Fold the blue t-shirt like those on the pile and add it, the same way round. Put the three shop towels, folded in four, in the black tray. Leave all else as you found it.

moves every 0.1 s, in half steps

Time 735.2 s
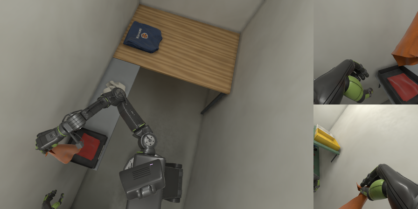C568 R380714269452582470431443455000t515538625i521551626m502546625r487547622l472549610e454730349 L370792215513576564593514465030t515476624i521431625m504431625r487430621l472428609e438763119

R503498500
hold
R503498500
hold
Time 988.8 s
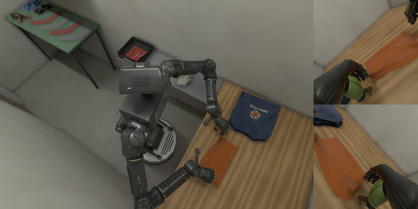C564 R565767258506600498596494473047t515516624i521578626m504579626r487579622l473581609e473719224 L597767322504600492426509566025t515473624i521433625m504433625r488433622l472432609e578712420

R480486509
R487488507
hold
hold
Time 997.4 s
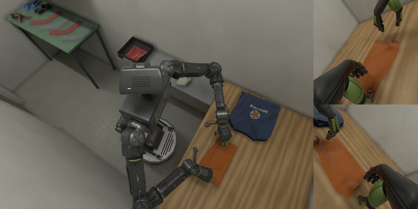C564 R563765259506600498596494474047t515516624i521578626m504579626r487579622l473581609e472719223 L594767309500600500466500594057t515489624i521418625m504417625r488417621l473416609e583706407

R521496496499486502500 L495498493500512500500t500496500i500504500m500505500r500505500l500504500
R527498496499482502500 L493498492500514500500t500496500i500502500m500501500
R532498495500478503500 L493498489500518500500t500486498i500507499m500503499
R535496498500476503500 L492498488500520500500t500496500i500502500m500502500
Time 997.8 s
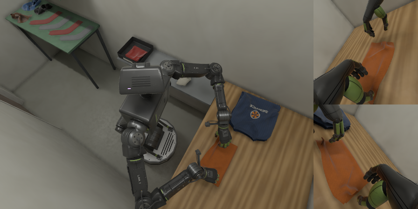C564 R569765258504600499599496488047t515516624i521578626m504579626r487579622l473581609e475718223 L593767306500600500477500597042t515479624i521424625m504421625r488421621l473419609e584705405

R534496499502476501500 L490498487500520500500t500490499i500506500m500505500
R534496499502476501500 L492500488500520500500t499506501i500497501m500500501
R536496501499476502500 L490500487499520502500m500499500
R533496504499476502500 L492498488499518502500
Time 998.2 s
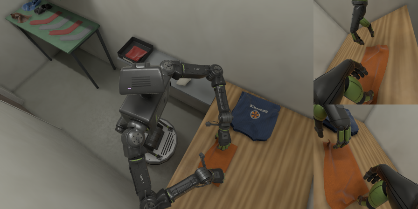C564 R577765258502600499600498507047t515516624i521578626m504579626r487579622l473581609e481716224 L591767303500600500492500600046t515483624i521422626m504422625r488421621l473419609e584705402

R532496505502476501500 L492498488500520500500t500503500
R532496505502476501500 L491500485500520500500
R533498506500476503500 L491500485498520499500
R532498508499476502500 L490500487498520499500e500500477
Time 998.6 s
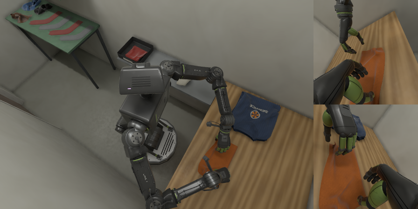C564 R585765258501600500597499524047t515516624i521578626m504579626r487579622l473581609e488715226 L590767300500600500507500600048t515485624i521422626m504422625r488421621l473419609e584706398

R530498511500476500500 L491498485500520500500
R530496511500476500500 L491498485500518500500
R530500514500476503500 L490502484500520500500
R535502518500474500500 L490502484500520500500
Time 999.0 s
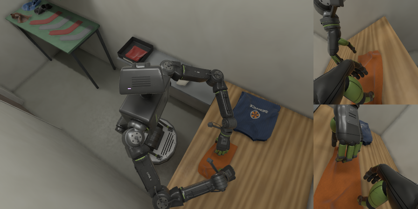C564 R592765261499600500591500542047t515516624i521578626m504579626r487579622l473581609e496715229 L588768296500600500522500598049t515485624i521422626m504422625r488421621l473419609e584706393

R536504522500474500500 L488504480500520500500
R537506525500476500500 L489504478500520500500
R537510527500476500500 L489506478500520500500
R537512527498476499500 L488508480500520500500
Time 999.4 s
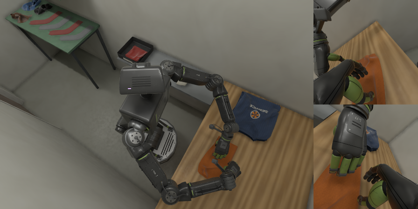C564 R600768266499600500581500558047t515516624i521578626m504579626r487579622l473581609e506716236 L586769291500600500536500593049t515485624i521422626m504422625r488421621l473419609e583709386

R533514526500476497500 L490510481500520500500
R530516524501476498500 L491510482500520500500
R523518519500476500500 L493510487500520500500
R517518517500476500500 L493512492500520500500
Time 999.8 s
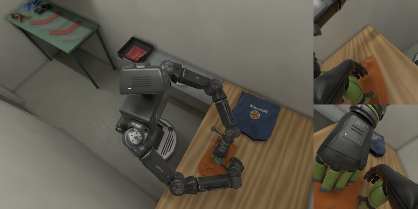C564 R606772270500600500570500572047t515516624i521578626m504579626r487579622l473581609e516717244 L585772287500600500550500587049t515485624i521422626m504422625r488421621l473419609e581711379

R510520510500482500500 L495516496500516500500
R501522506498488499500 L497518497498510499500
R497528503 L499526502
R499534502 L499532502
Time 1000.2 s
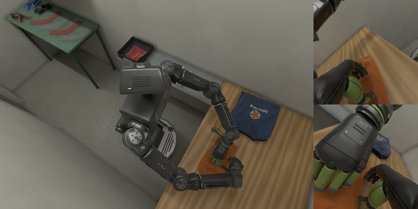C564 R607777271500600500564500577047t515516624i521578626m504579626r487579622l473581609e520718250 L584777287500600500556500583049t515485624i521422626m504422625r488421621l473419609e579714376

R497536500 L497536503
R497534500 L499536502500500500500
R497528503500500500500 L499530502e492510488
R497520503 L499522502
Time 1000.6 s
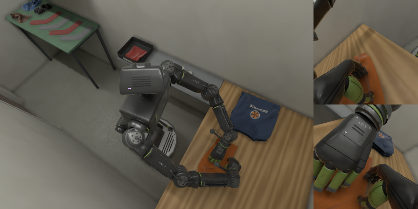C564 R607785271500600500564500577047t515516624i521578626m504579626r487579622l473581609e521721253 L584785287500600500556500583049t515485624i521422626m504422625r488421621l473419609e577718374

R496510502 L499510502
L497502503
R499498502
hold
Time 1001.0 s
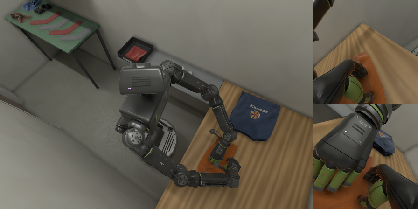C564 R607786271500600500564500577047t515516624i521578626m504579626r487579622l473581609e521722254 L584786287500600500556500583049t515485624i521422626m504422625r488421621l473419609e576718373

hold
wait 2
R496500502 L499500502
R496502502 L499504502
R496504502 L496504502
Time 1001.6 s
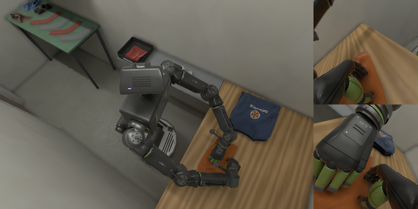C564 R607787271500600500564500577047t515516624i521578626m504579626r487579622l473581609e521722254 L584787287500600500555500583049t515485624i521422626m504422625r488421621l473419609e576719373

R497504503 L496504502
R499506502 L499504502
R499504502 L499504502
hold
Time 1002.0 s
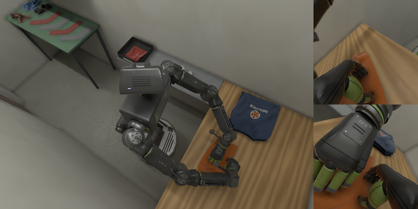C564 R607788271500600500564500577047t515516624i521578626m504578625r487579622l473581609e522722255 L584788287500600500555500583048t515485624i521422626m504422625r488421621l473419609e576719373

R496502502
Rt500499500
hold
Rt500506500i500495500m500495500r500495500l500496500 Lt500495500i500505500m500505500r500505500l500505500
R497504500t500505500 L499504504
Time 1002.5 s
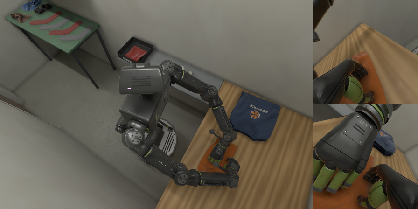C564 R607788271500600500564500577047t515515624i521578626m504578625r487579622l473580609e522722255 L584788287500600500555501583048t515485624i521422626m504422625r488421621l473419609e576719373

Rt500505500i500495500m500495500r500495500l500496500 Lt500495500i500505500m500505500r500505500l500505500
Rt500505500i500494500m500495500r500494500l500496500 Lt500495500i500506500m500505500r500505500l500505500
R496506502i500494500m500495500r500494500l500496500 L500506503i500506500m500505500r500505500l500505500
Rt500505500i500494500m500495500r500494500l500496500 Lt501496500i500506500m500505500r500505500l500505500
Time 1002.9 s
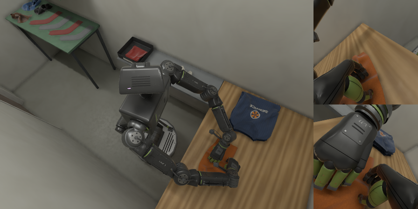C564 R608788271500600500564500577035t515520625i521570626m504571625r487570622l472574609e522722255 L584788286500600499555501583035t515479625i521428626m504430625r488429621l473428609e576719373

Rt500505500i500494500m500495500r500494500l500495500 Lt500495500i500506500m500505500r500505500l500505500
Rt500506500i500494500m500495500r500494500l500495500 Lt500495500i500507500m500505500r500505500l500505500
Rt500506500i500493500m500495500r500494500l500495500 Lt500495500i500507500m500505500r500505500l500505500
Rt500507500i500493500m500495500r500494500l500495500 Lt500495500i500507499m500505500r500505500l500505500
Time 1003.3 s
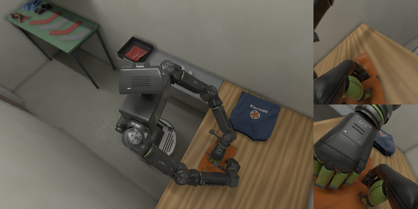C564 R607788271500600500564500577025t515524625i521564626m504564625r487562622l472568609e522722256 L584788286499600499555501583025t515474625i521434626m504436625r488436621l473434609e576719372

Rt500507500i500493500m500495500r500494500l500495500 L501506506t500494500i500508499m500505500r500505500l500505500
R494506501t500507499i500492499m500495500r500494500l500494500 Lt500494500m500505500r500505500l500505500
Rt500508499i500492499m500495500r500494500l500494500 Lt500494500i500505500m500505500r500505500l500505500
Rt500508499i500492499m500494500r500494499l500494500 Lt500493499i500505500m500505500r500505500l500505500
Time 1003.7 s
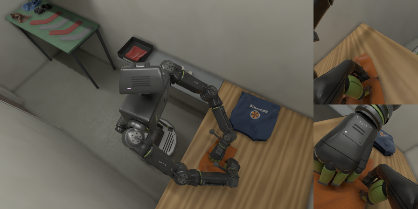C564 R608788271500600500564500577013t515530625i521557626m504558626r487555622l472560609e522722255 L584788286500600500555500583013t514469625i521442625m504442625r488442622l472441609e576719372

Rt500504499i500496499m500494499r500494499l500494500 Lt501493499i500505500m500505500r500505500l500505500
Rt500501499i500498499m500493499r500494500l500494500 Lt501493500i500506500m500505500r500505500l500505500
Rm500494499l501494500 Li500506500m500505500r500505500l500505500
Rm500494499l501494500 Lt500492499i500507498m500506499r500505500l500505500
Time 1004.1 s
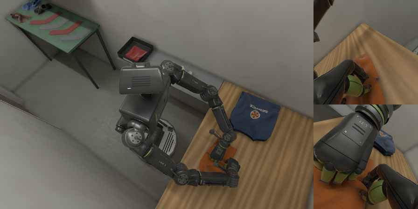C564 R608788271500600500564500577010t516530625i521556626m504554626r487548622l472554610e522722255 L584787286500600499555501583005t515465625i521445626m504446626r488448622l472446609e576719372

Lt500497499i500508498m500507499r500505500l500504500
Rt500515496i499492497m500496498 L501506506t501488497m500503498
R496506499t502528490i499485494m501493496 Lt503475491i499512495m500506496
Rt503537484i498481491m501490494 Lt505462483i498518492m501509495
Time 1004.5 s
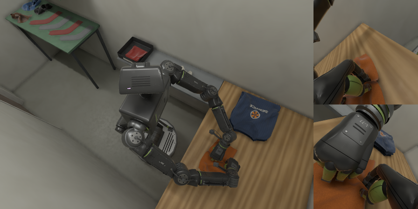C564 R607788271500600500564500577002t517534624i521552625m504550625r487547622l473549610e522722255 L584787286500600500555500583002t515465626i521449626m504448626r487453622l472451609e576719372

Lt505460479i497521490m501511494
R496506502i497483492m501491495 Lt505462480
Ri496482492m501490495
Rt502532485 L496504505m502510495
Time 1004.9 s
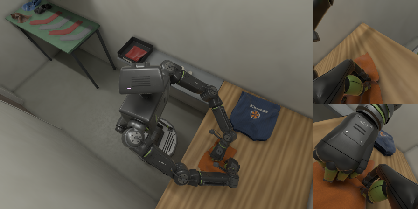C564 R607788271500600500564500577000t518537623i522552625m505550625r487547622l473549610e522722255 L584787286500600500555500583000t516461625i522448626m503449625r487453622l472451609e576719372

Rt502532484i498481491m500489495 Lt504463481
Ri498480491 L496506505
R496506499t502533484
R496504499 Lm500511495
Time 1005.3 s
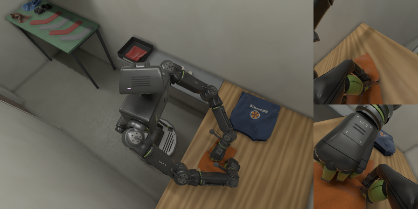C564 R607788271500600500564500577000t518536624i522551626m505550625r487547622l473549610e522722255 L584787286500600500555500583000t516460625i523448626m505448625r487453622l472451609e576719373

Rm500488495
R496506499m500488494
Rt502534483 Li496523489
Ri497480490
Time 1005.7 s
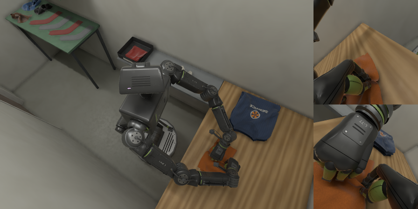C564 R607788271500600500564500577000t518536624i522551626m508549626r487547622l473549610e522722255 L584787286500600500556500583000t516460625i522448626m504449626r487453622l472451609e576719373

L499508504
hold
L499506504
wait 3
R496498499 L499500504
